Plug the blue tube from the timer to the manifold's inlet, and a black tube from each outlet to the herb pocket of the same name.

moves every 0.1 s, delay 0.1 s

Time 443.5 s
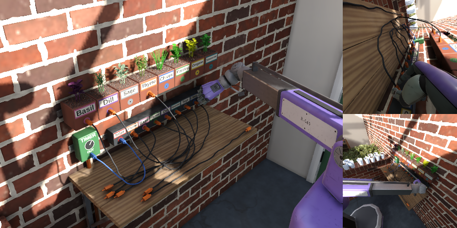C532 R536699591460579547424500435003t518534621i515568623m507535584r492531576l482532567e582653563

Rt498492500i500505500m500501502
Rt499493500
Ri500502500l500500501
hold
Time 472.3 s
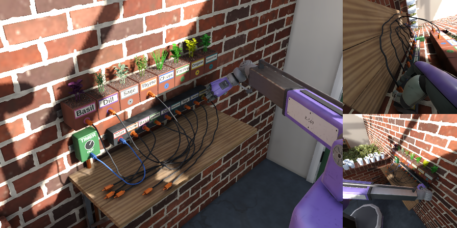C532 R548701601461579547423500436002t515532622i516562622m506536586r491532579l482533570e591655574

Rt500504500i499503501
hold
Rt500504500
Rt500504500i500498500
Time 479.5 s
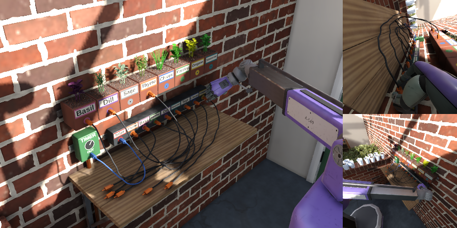C532 R548700601461579546423500436008t515528622i515565623m506537587r491532578l482532570e591655574

Rt500504500i500501500
Rt500504500i499503501
Rt500504500
Rt500504500
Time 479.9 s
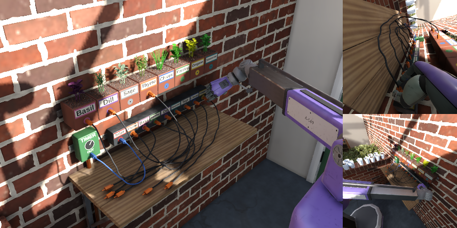C532 R548700601461579547423500436002t515533622i516564622m506537587r491532578l482532570e591654574

Rt500504500i500497500
Rt500504500i501496499
Rt500504500i501495499
Rt500504500i500498500
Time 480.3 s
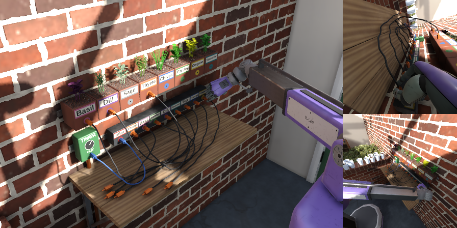C532 R548700601461579547423500436000t515538622i516563622m506537587r491532578l482532570e591654574

Ri500503501
Rt500504500i500502501
Rt500504500i500499500
Rt499505499i500496499
Rt499506499i500495499
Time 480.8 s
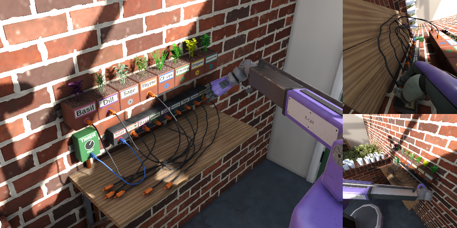C532 R548700601461579547423500436000t516540623i516563622m506537587r491532578l482532570e591654574

Rt499504499
Rt500506499i500502500
Ri500501500
Ri500502500
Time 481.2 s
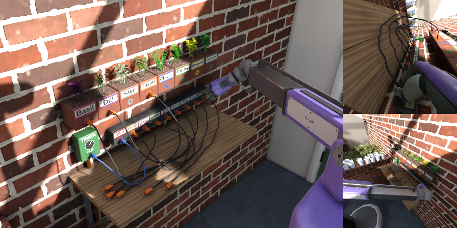C532 R547700601461579546423500436000t516541623i516561622m506538588r491532578l482532570e591655574

Rt499506499i499503501
hold
hold
Rt499506498i500498500
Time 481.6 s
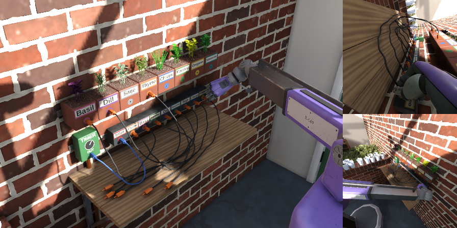C532 R548700601461579547423500436000t516542624i515565623m506538588r491532578l482532570e591654574

Ri501496499
Ri501495499
hold
R500499500i500502500
R499499501
Rt498502498
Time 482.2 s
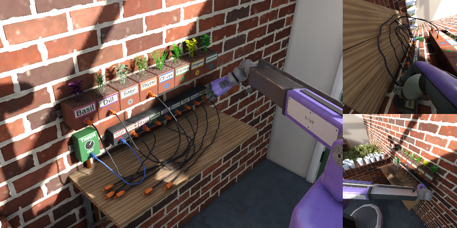C532 R547700602461579547423500436000t516543624i516562622m506538588r491532578l482532570e591655574

R499499500i499503501
hold
Rt499507497i500502500m500498499
R498499501t500517493i501491498m500498496r500499496l501500498
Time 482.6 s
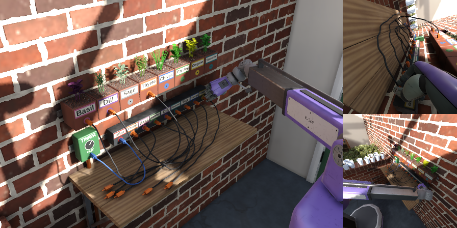C532 R547700602461579546423500436000t516542623i515565623m506538587r491532578l482532570e591655574

R496499503t502523489i503481495l501499496
R497499503t502524488i503481494m501498496r500499496l502499496
R498499502t501522489m501498496r500499496l502499496
Rm501498496r500499496l502500496
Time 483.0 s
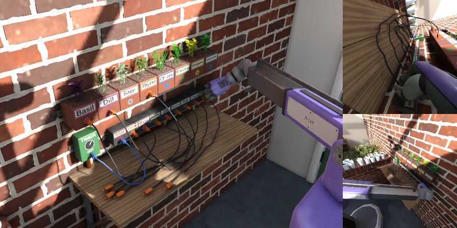C532 R546700603461579546424500436000t518546621i516563622m506537586r491531576l482531567e590655575

Rm500498496r500499496l501499496
Rm500498496r500499496l501499496
Rm500498496r500499496l500499497
hold
R498499502m501498496r500499496l500501498
R498499504
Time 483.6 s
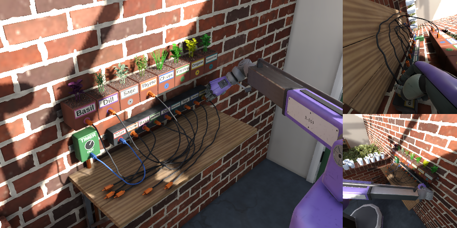C532 R547700603461579546424500435000t518547621i516564622m506536583r492529569l484530560e590655575

R498499505m500499496r500500496
R497500506r500500496l500501499
hold
Rm501499496r500500497
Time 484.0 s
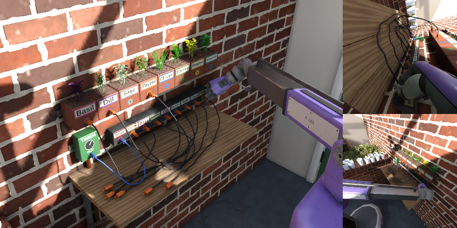C532 R547700603460580546424500435000t519548621i517565622m506536581r492529566l483531557e590655576

hold
Rm501499496r500500498
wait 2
R497500507m500499496
R497500508
R496500509
R495501509m500499496
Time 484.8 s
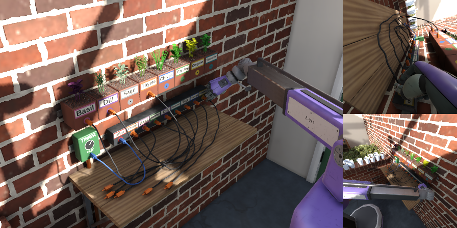C532 R547700604460580546424499435000t520549621i517566623m506536577r492528565l483531556e590655577

R494501510
R495501508
Rm501499497
hold
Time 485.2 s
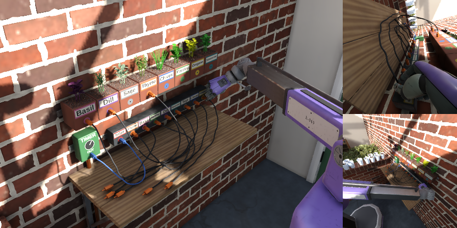C532 R546700605460580545424499435000t520549621i517566623m506535574r492528565l483531556e590655578

hold
R494500507m500499497
R494500508
hold
R495500507
R497499504
R499499500
R500498498
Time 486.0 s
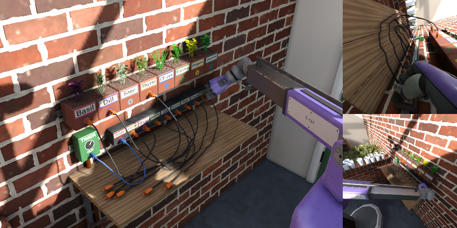C532 R546700605460580546424500435000t520549621i517566623m507534573r492528565l483531556e590654578

R501497497
Rt498510494i501485497m500499501r500501502l501500503
Rt497494499i500493499m500500508r500500503l500500505
R500498499t496482501i499499500m500501508r499501509l499501512
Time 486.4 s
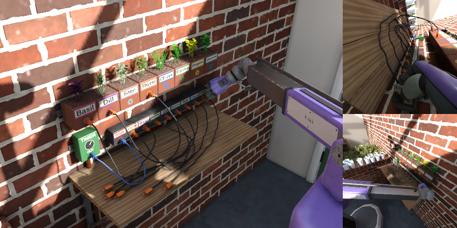C532 R546700604460579546424500435000t519548621i516565623m506534573r492529566l483531557e590654577

Rt496482501i499501500m500503512r499501507l499500508
Rt497484501i499502500
R501498500t499494500r500501503l500501502
R502492497r500501503l500501502
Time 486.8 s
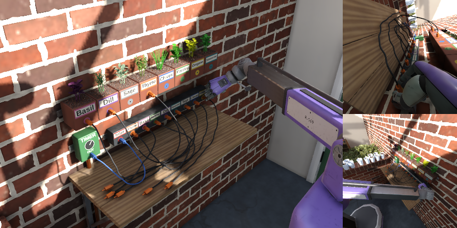C532 R546699604460579546424500436007t515529622i515566623m506536585r491530574l482531566e590654576

R505485493t500501500m500500501r500501503l500501502
R507474486501501500500r500501502l500501504
R508465479501503500500
R504456468502506499500
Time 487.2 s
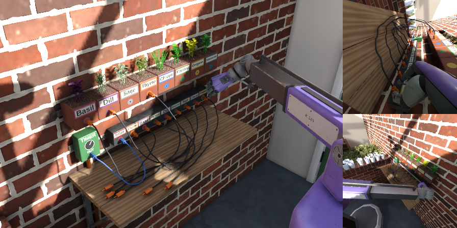C532 R548693601461579547423500436007t515529622i515566623m506536587r491531577l482532569e592650574

R500452459502510499500
R493452451503513498500
R488456447504515498500
R482461444504517497500
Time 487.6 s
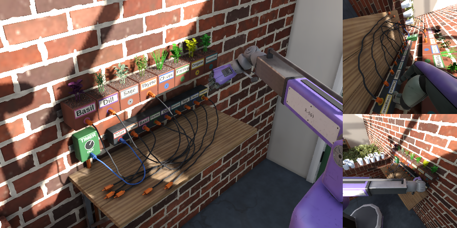C532 R548675585470578555415504448007t515529622i515566623m506536587r491531578l482533570e591634554

R479466442504518497500
R474470441504519497500
R471475441504520497500
R468480441504520496500
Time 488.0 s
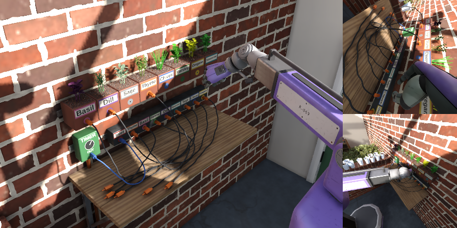C532 R541664566486576563406509467007t515529622i515566623m506536587r491531578l482533570e582622523

R466484441504521496500
R463490440503521496500
R463495441503520497500
R464500442503520497500
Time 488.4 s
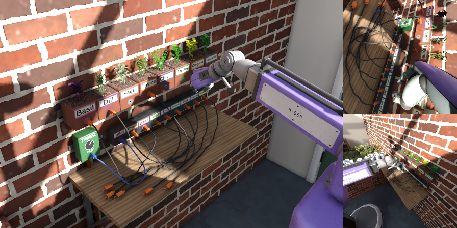C532 R527657541511573568401516498007t515529622i515566623m506536587r491531578l482533570e565617494

R465505442504520498500
R466511442504520498500
R469518443505519499500
R473524444505518500500
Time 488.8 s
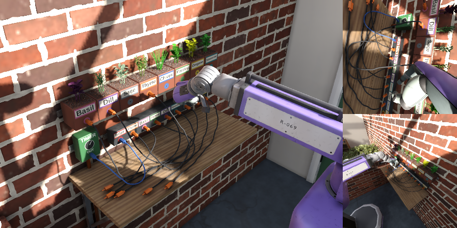C532 R513660518531569566405519525007t515529622i515566623m506536587r491531578l482533570e547619469

R476529445506517502500
R479535447507516502500
R482540449507515503500
R484544452507514503500
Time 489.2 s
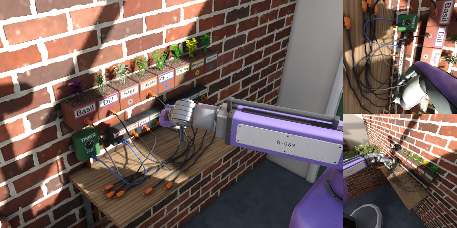C532 R504672497544563564413514547007t515529622i515566623m506536587r491531578l482533570e532631448

R486548455507514503500
R488550462506512502500
R490550468505510502500
R494543478503507502500
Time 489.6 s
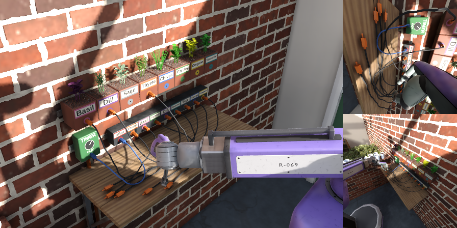C532 R499688482552559562421507561007t515529622i515566623m506536587r491531578l482533570e521649431

R496534486502505501500
R499525493
R500518497
R501510499
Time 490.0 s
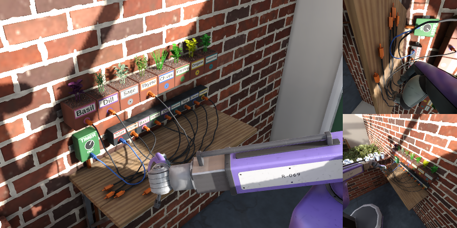C532 R497703475556557560425503567007t515529622i515566623m506536587r491531578l482533570e515663425

hold
R501500501
hold
hold
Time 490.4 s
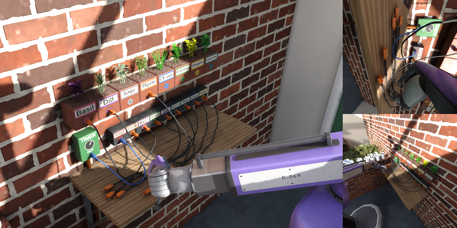C532 R497705475556557560425504566007t515529622i515566623m506536587r491531578l482533570e515665425

hold
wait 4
R502516502500499500500
R502532503500498500500
R502535502
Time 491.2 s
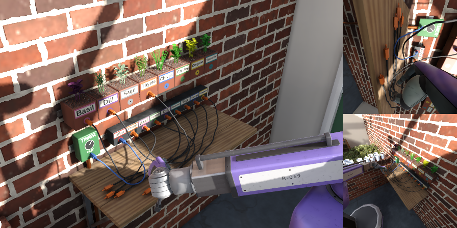C532 R497709475556557560425504566007t515529622i515566623m506536587r491531578l482533570e515666425

R501525501
R500515500
R501511500
R501506500
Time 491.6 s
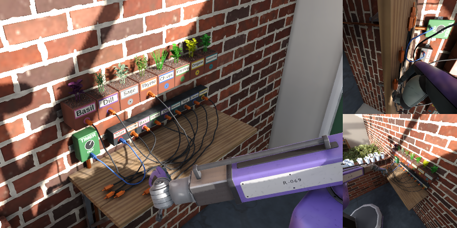C532 R497719476555557561424504565007t515529622i515566623m506536587r491531578l482533570e515676426

Rt500501500i500498500
R501500501t500505500i501495499
Ri501495499
hold
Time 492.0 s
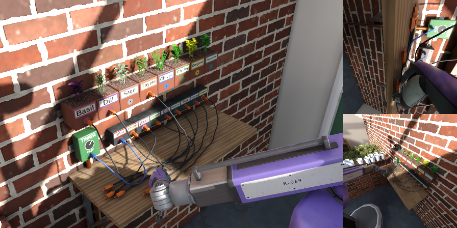C532 R497720476555557561424504565003t515532622i516563622m506536587r491531578l482533570e515677426

Ri500502500
Rt501503499l501500500
Rt501505498i500499500m500498496r500499496l501499497
Ri500499500l501499496
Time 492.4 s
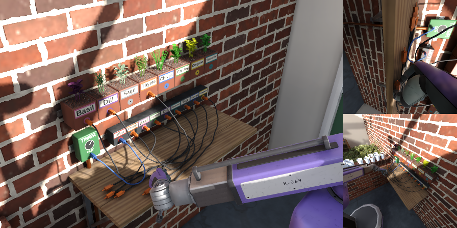C532 R498720476555557561424504565001t515534622i516564622m506536587r491531578l482533570e515677426

R501499500499500501500m500498496r500499496l501499496
R500498501495499505500t500503499i500498500m500498496r500499496l501499496
R500496503489498510500m500498496r500499496l501500496
R501494506482497515500i501497499m500499496r500499496
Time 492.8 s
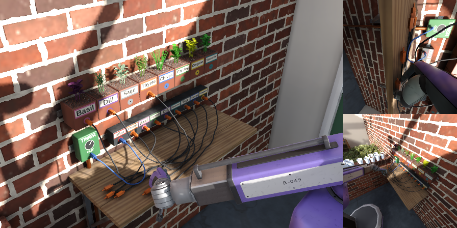C532 R497720476552562559424503564000t516536621i515564622m507534582r492530573l483531565e516676426

R502494507476497518500t500504499i501495499m500499496r500499496l501500497
R502494508473497520500t500505499i501494499r500499496
R501495508472497521500t500507498i500493499m500499496r500499496l501500497
R501496508472496521500t501508497i501492498m500499496r500499496l501500497
